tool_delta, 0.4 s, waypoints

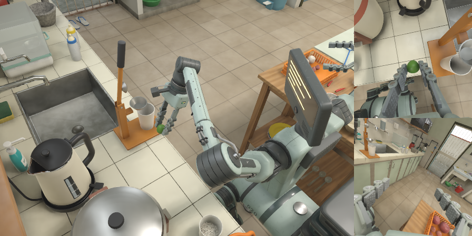R 614 623 908, -84 29 46, 43 -18 89, 116. L -26 739 619, -31 93 -21, -59 -1 81, 33. Camera 906, 2 75 67, 100 -3 0

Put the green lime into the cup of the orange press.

R500500500500500500500 L516583458480502547495
